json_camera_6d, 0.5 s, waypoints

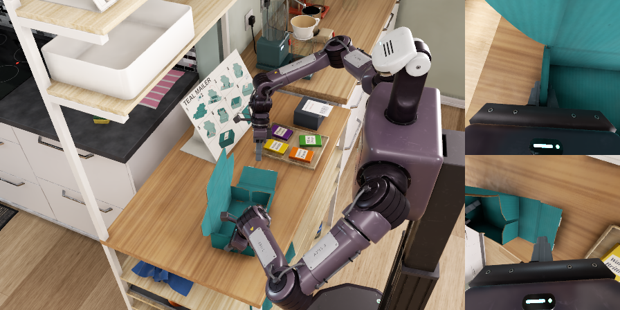R 99 9 1815, -3 95 31, 4 -31 95, 0. L -13 307 1620, -44 54 72, 28 -68 68, 9. Base. Camera 1374, -5 -71 -70
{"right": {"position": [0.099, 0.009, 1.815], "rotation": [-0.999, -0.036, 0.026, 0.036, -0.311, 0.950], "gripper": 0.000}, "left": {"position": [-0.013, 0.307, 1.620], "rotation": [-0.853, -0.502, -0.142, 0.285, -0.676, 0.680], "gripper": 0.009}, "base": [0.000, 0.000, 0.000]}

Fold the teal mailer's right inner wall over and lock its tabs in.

{"right": {"position": [0.099, 0.017, 1.877], "rotation": [-0.960, -0.160, 0.229, 0.262, -0.231, 0.937], "gripper": 0.000}, "left": {"position": [-0.013, 0.311, 1.625], "rotation": [-0.844, -0.512, -0.162, 0.280, -0.677, 0.681], "gripper": 0.000}, "base": [0.000, 0.000, 0.000]}
